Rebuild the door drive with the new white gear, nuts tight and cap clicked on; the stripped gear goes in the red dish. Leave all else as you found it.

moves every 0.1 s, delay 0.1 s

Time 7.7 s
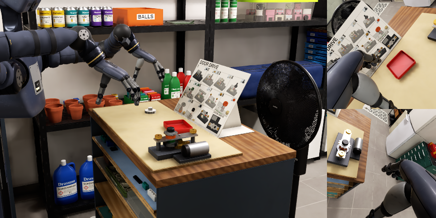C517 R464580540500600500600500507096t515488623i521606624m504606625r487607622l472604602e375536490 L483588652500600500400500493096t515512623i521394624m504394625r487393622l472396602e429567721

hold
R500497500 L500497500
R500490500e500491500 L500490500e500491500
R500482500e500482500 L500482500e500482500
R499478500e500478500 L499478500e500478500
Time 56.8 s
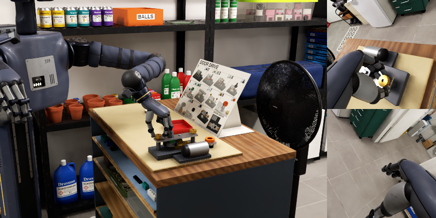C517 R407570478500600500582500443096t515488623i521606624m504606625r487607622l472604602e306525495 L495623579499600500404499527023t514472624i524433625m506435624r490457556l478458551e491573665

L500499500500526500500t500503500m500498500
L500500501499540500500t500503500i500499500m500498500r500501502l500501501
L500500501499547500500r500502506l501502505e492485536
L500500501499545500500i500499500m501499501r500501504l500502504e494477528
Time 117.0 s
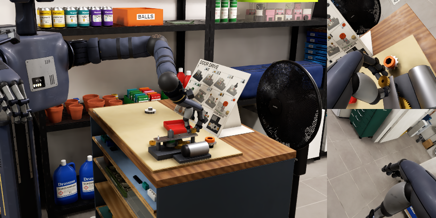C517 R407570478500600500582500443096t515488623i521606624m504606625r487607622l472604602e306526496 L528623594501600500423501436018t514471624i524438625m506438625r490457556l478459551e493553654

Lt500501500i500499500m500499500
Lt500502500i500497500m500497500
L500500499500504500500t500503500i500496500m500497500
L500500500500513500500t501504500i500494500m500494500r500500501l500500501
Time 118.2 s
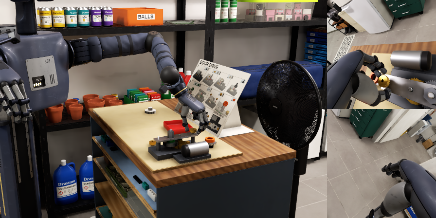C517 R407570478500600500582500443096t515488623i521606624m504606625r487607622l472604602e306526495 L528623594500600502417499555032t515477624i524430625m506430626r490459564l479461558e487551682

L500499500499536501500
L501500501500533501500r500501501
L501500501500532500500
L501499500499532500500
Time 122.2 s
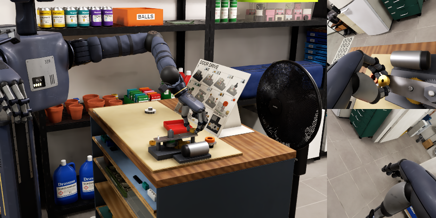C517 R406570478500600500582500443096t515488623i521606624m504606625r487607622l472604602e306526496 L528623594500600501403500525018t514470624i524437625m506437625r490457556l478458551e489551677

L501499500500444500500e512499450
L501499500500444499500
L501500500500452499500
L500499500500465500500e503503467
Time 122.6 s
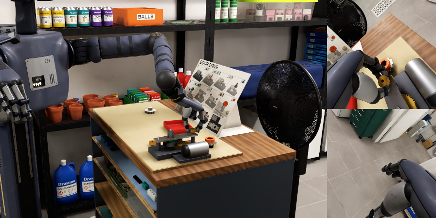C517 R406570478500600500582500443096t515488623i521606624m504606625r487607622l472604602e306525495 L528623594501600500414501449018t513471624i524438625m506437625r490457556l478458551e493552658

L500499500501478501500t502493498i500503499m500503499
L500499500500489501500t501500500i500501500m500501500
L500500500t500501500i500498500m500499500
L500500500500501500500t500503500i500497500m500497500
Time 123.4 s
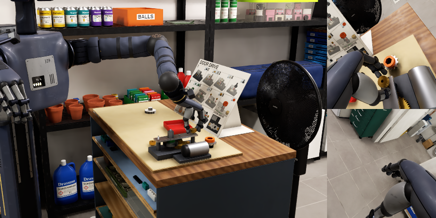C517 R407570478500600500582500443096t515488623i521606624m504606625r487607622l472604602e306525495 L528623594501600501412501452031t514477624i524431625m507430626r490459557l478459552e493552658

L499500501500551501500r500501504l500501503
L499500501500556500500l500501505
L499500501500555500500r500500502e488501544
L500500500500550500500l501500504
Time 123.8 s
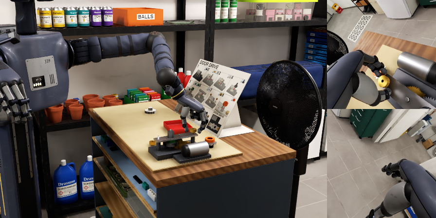C517 R406570478500600500582500443096t515488623i521606624m504606625r487607622l472604602e306526495 L528623594500600502404500527032t514477624i524430625m507429626r490460562l478461558e489551677

L500500500500545501500r500500502l501500502e490496526
L500500500499540501500r500500502
L501499500499535500500r500500502
L501500501499531500500r500500502
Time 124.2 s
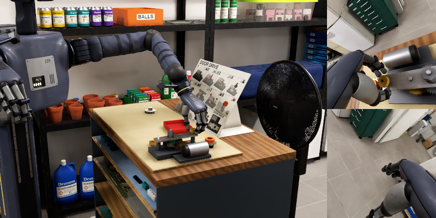C517 R406570478500600500582500443096t515488623i521606624m504606625r487607622l472604602e306526495 L528623594500600502437499577032t514477624i524430625m507429626r490460565l479461560e486550684

L501500500499530501500
L501499500500531500500
L500500499500533500500e503523497
Re501500500 L499500499500533500500e504529493
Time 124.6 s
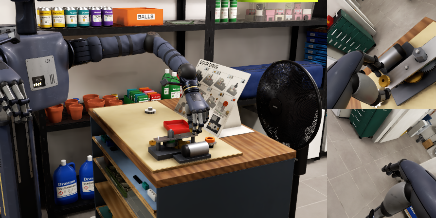C517 R406570478500600500582500443096t515488623i521606624m504606625r487607622l472604602e306526495 L528622594501600501478499598032t514477624i524430625m507429626r490460566l479461560e487556684

L500501501500536501500
L501500501500542501500
L500500500500548500500
L500500499500553500500
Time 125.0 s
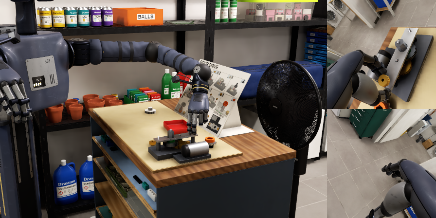C517 R407570478500600500582500443096t515488623i521606624m504606625r487607622l472604602e306526495 L528623594500600501538499593032t514477624i524430625m507429626r490460566l479461560e490564674

L500500499501557500500e512504437
L500500499501557500500
L500500500501552500500t501496500i500504500m500505500
L499500500501541500500t501490500i500510500m500506500
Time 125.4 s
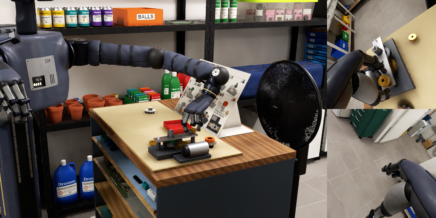C517 R407570478500600500582500443096t515488623i521606624m504606625r487607622l472604602e306525495 L528623594500600499593500536030t515476624i524431625m507431626r490460566l479461560e493566648

L500499501502529500500t500496500i500505500m500506500
L501499501502515499500t500501500i499505500m500506500
Lt500496499i499501499m500502499
Lt501490498i499504499m500503498r500500498l500499498
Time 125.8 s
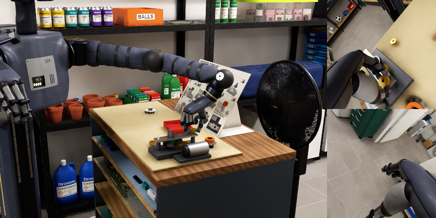C517 R407570478500600500582500443096t515488623i521606624m504606625r487607622l472604602e306525495 L528623594500600500599500510021t515473624i524437626m507437626r490460566l479461560e492565638

Lt501485496i499506498m499505497r500500497l501500497
Li499507498r500500497l501500497
Li499508498m500507498r500500497l501500497
L500499500500495500500r500500497
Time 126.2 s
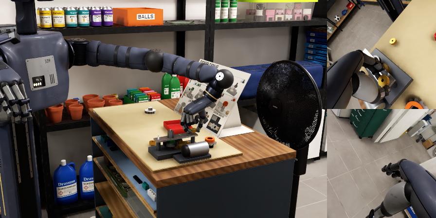C517 R407570478500600500582500443096t515488623i521606624m504606625r487607622l472604602e306526495 L528623594500600501599500510018t515470624i524437625m506437625r490460562l479461556e492565638

L500499500500486500500t501487497r500500497l500500498e501497517
L500500501500472500500r500500497l500500498
L500500501500458499500
L501500501499449499500t502486496m499506497r500499498l500499498e498498564
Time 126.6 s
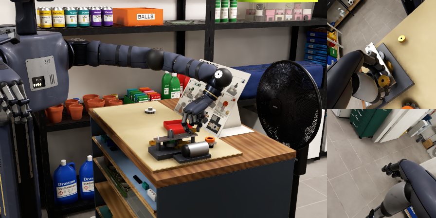C517 R406570478500600500582500443096t515488623i521606624m504606625r487607622l472604602e306526495 L528623594501600502588499547018t515471624i524438625m507437625r490460559l479461553e493565652

L501500501499444499500
L500499501499443499500
L500499500499445499500r499499499l500499499e486491554
L500499500498450499500e488485540
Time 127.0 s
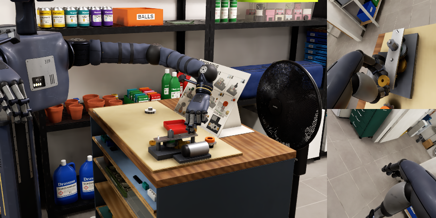C517 R407570478500600500582500443096t515488623i521606624m504606625r487607622l472604602e306526495 L528623594500600502525498597018t515470624i524437625m506437625r490459557l479459552e490563677

L500499500498457499500
L500499500499463499500i498508497m500506498r500499499l500499499
Re500500501 L500499500499466500500e495487511
L500499500499467500500
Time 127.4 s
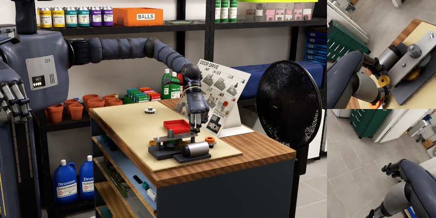C517 R407570478500600500582500443096t515488623i521606624m504606625r487607622l472604602e306525496 L528623594500600501468499595018t515470624i524437625m506437625r490458556l478458551e486557686

L500499500500467500500
L500500500500467500500e501492497
L500500500500466500500
L500499500500462499500
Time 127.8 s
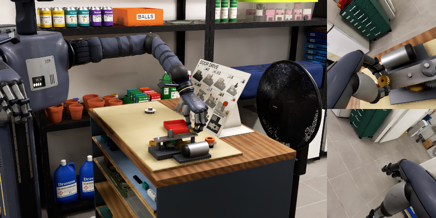C517 R407570478500600500582500443096t515488623i521606624m504606625r487607622l472604602e306525496 L528623594500600501427499569018t515470624i524437625m506437625r490458556l478458551e486554685

L500499500500458499500e508498480
L501499499500454499500
L501499499500447500500
L501499500499443500500e512499453
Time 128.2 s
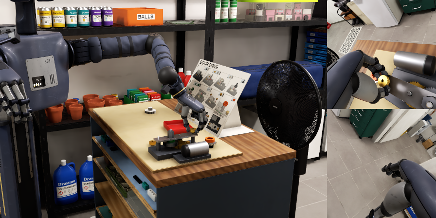C517 R406570478500600500582500443096t515488623i521606624m504606625r487607622l472604602e306525496 L528623594500600501400500507018t515471624i524437625m506438625r490458556l478458551e490554673

L501499500500444499500
L500499500501452499500
L500500500501464500500
L500501500500477501500
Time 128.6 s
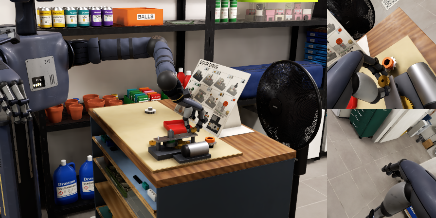C517 R406570478500600500582500443096t515488623i521606624m504606625r487607622l472604602e306525496 L528622594501600501419501441018t515471624i523438625m506438625r490458556l478458551e493555656

L500500500500489501500e500498490
hold
hold
hold
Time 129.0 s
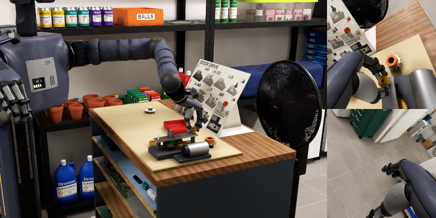C517 R406570478500600500582500443096t515488623i521606624m504606625r487607622l472604602e306526496 L528622594500600501425501433018t515471624i523438625m506438625r490458556l478458551e493555653

L500500500t503480493i499510497m500507497r500499500
L500498500t503476491i498512496m500509496
L500495500t503476491i498513496m500510496
L500494500
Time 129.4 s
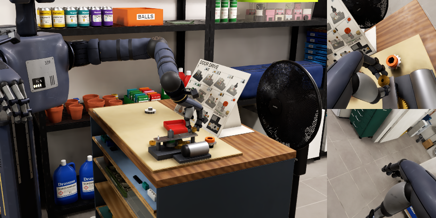C517 R407570478500600500582500443096t515488623i521606624m504606625r487607622l472604602e306526496 L528621594500600501425501433017t515470624i524437625m506438625r490457556l478458551e493554653

L500494500t503477492
L500494500
L500495500
hold
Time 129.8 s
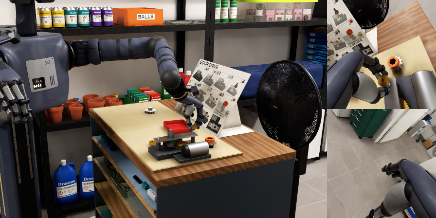C517 R407570478500600500582500443096t515488623i521606624m504606625r487607622l472604602e306526496 L528619594500600501425500433017t515469624i524437625m506438625r490457556l478458551e493553654

hold
hold
L498493503
L494489508
L485499519
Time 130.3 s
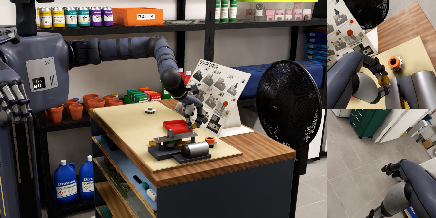C517 R407570478500600500582500443096t515488623i521606624m504606625r487607622l472604602e306526496 L528617595500600501425501434017t515469624i524437625m506438625r490457556l478458551e493552656

L477515530499500500500
L474529536e496510533
L474538535500500500500e495512530
L477538529e496514522
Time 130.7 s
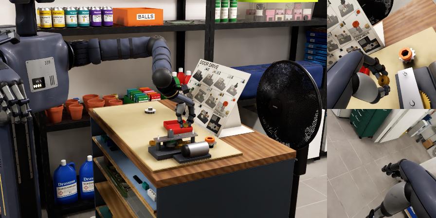C517 R407570478500600500582500443096t515488623i521606624m504606625r487607622l472604602e306527496 L518625608500600500425500434017t515469624i524437625m506438625r490457556l478458551e492556669

L483533522
L491525512
L496519505
L500509500
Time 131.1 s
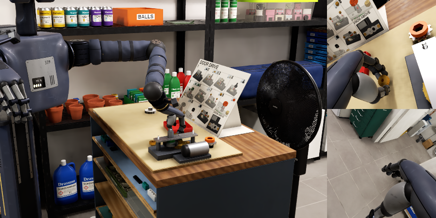C517 R406570478500600500582500443096t515488623i521606624m504606625r487607622l472604602e306526496 L512638615500600500425500434017t515469624i524437625m506438625r490457556l478458551e491561673

L500503500
hold
hold
hold
L500500500t502482495i498511497m500508497
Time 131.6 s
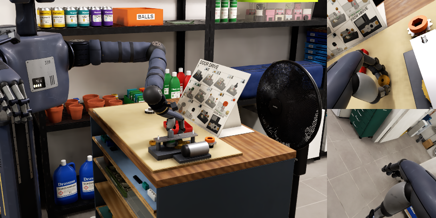C517 R406570478500600500582500443096t515488623i521606624m504606625r487607622l472604602e306526496 L512640615500600500425500434017t515469624i524437625m506438625r490457556l478458551e491562673

Lt500494499i499504499m500503499
Lt500501500i500499500m500499500
Lt500501500i500497500m500498500
Lt500502500i500497500m500497500
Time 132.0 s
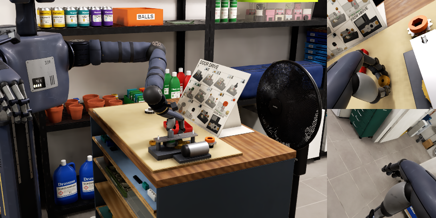C517 R407570478500600500582500443096t515488623i521606624m504606625r487607622l472604602e306526496 L512640615500600500425500434020t515472624i524436626m506436625r490457556l478458551e491562673

Lt500503500i500496500m500496500
Lt500509500i500492500m500491500r500502503l500502504
Lt500507500m500493500r500503504l500501503
Lr500502506l501502505
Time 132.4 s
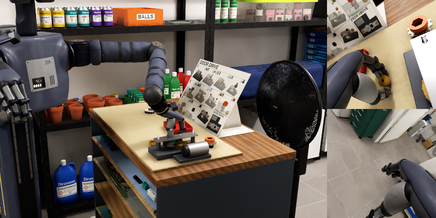C517 R407570478500600500582500443096t515488623i521606624m504606625r487607622l472604602e306526496 L512640615500600500425500434034t515478625i524429626m507429625r490458558l478459553e491562673

Ll500500503
L500499500l500500503
L500491500r500500502l500500502
L500482499500501500500r500500502
